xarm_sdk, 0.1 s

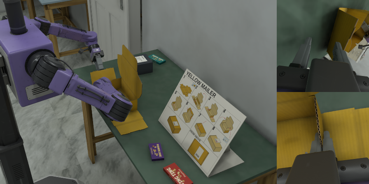R 471 -91 23, 54 -9 -83, -15 -99 1, 6. L 529 303 54, -13 -75 -65, -10 -65 76, 50. Base. Camera -231 -1333 1091, 44 70 -56, 84 -54 -1
right.set_servo_cartesian([471.3, -91.4, 22.9, 179.4, -33.4, -8.2])
right.set_gripper_position(57)
left.set_servo_cartesian([528.7, 302.9, 54.1, 130.8, 0.4, -9.6])
left.set_gripper_position(450)
base.move(0.0, 0.0, 0.0)

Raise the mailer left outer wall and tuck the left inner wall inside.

right.set_servo_cartesian([471.4, -91.4, 16.8, 179.4, -33.1, -8.1])
right.set_gripper_position(0)
left.set_servo_cartesian([529.9, 303.4, 53.4, 130.8, 0.5, -9.6])
base.move(0.1, 0.0, 0.0)
